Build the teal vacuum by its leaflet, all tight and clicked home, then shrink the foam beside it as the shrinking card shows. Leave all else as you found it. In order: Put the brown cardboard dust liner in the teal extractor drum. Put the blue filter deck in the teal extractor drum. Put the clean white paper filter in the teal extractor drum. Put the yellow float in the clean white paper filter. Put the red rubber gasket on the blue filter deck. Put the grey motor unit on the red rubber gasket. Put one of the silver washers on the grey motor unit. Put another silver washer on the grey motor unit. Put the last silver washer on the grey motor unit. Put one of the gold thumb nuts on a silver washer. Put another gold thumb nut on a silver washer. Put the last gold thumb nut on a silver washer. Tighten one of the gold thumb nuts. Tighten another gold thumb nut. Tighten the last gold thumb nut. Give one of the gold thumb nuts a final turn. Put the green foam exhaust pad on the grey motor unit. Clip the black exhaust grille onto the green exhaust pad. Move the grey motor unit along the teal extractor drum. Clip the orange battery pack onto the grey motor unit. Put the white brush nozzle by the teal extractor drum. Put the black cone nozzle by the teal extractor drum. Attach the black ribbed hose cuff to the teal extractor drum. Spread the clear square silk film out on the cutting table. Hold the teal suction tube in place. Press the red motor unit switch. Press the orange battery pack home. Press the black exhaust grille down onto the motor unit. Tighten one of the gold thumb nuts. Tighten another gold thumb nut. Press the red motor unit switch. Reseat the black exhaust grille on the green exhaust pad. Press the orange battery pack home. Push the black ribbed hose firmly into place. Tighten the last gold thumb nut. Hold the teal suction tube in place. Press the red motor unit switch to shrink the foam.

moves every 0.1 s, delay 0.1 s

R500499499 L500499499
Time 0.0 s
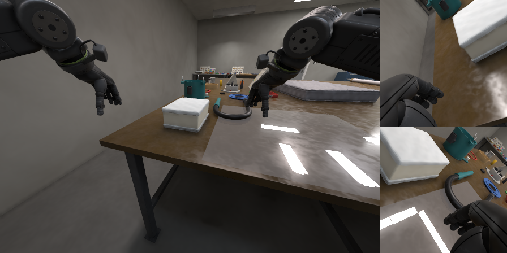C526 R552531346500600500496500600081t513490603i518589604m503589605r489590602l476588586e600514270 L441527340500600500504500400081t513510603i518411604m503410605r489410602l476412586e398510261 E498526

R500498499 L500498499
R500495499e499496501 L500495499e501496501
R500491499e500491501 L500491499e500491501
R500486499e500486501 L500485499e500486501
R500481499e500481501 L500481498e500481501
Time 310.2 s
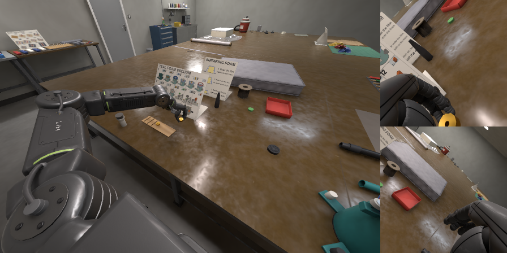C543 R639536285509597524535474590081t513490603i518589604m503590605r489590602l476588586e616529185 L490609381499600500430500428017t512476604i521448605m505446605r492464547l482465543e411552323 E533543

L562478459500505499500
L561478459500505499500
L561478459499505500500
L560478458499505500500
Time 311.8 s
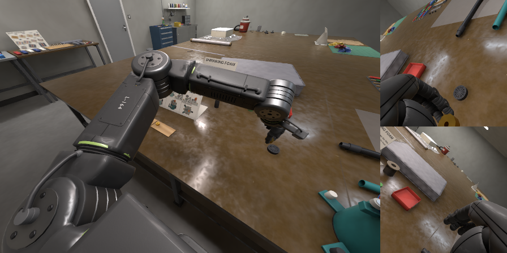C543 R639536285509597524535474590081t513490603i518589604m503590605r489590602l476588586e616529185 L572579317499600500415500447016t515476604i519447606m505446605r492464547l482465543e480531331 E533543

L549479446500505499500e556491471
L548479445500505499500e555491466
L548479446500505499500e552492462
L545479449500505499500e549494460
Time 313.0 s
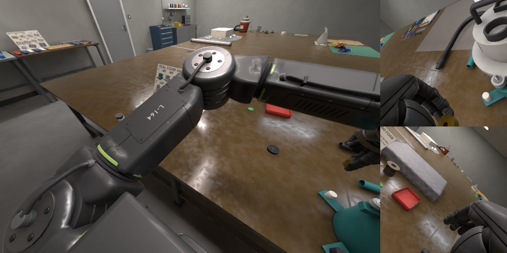C543 R639536285509597524535474590081t513490603i518589604m503590605r489590602l476588586e616529185 L598569289500600500411500455016t512475604i519448605m505445605r492464547l482465543e508526312 E533543

L497499500
L497499501
hold
hold
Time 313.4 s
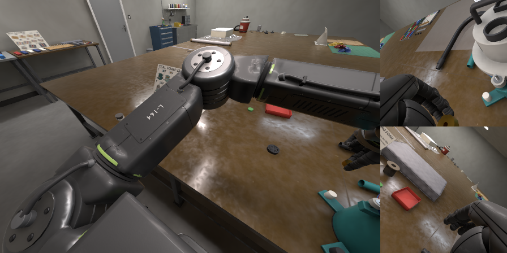C543 R639536285509597524535474590081t513490603i518589604m503590605r489590602l476588586e616529185 L598569289500600500411500455016t512475604i519448605m505445605r492464547l482465543e508526312 E533543

hold
B500499500
B500492500
B500480500
B500468501
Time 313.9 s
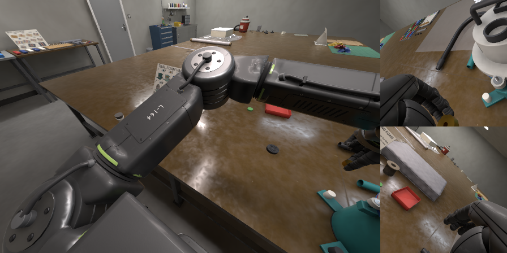C543 R639536285510597524535474590081t513490603i518589604m503590605r489590602l476588586e616529185 L598569289500600500411500455016t512476604i519448605m505445605r492464547l482465543e508526312 E533543

B501459501
B501455500
B500457500
B500464500
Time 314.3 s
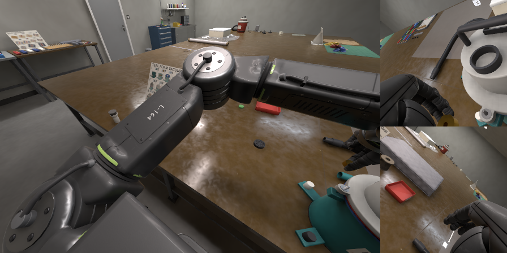C543 R639537285509597524535474590081t513490603i518589604m503590605r489590602l476588586e613529187 L598569289500600500411500455016t512476604i519448605m505445605r492464547l482465543e505526314 E533543

B501475500
B500489500
hold
Lt501476491m500514494
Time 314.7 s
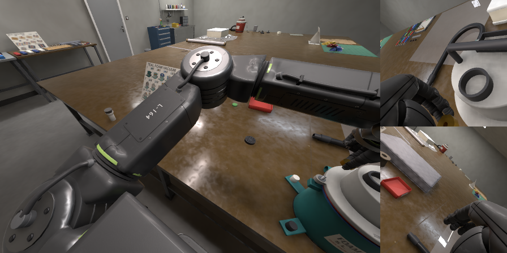C543 R638536286509597524535474590081t513490603i518589604m503590605r489590602l476588586e614529187 L597569290500600500411500455016t512476604i519448605m505445605r492464547l482465543e505526314 E533543

hold
hold
hold
Lt503474490i499512495
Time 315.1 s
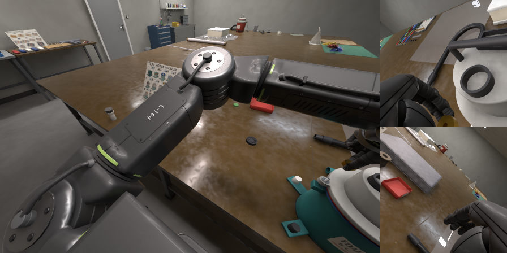C543 R639536285509597524535474590081t513490603i518589604m503590605r489590602l476588586e616529185 L598569289500600500411500455017t510476604i519449605m505446605r492464547l482465543e508526312 E533543

hold
hold
L497499500
Lt505474490i498511496
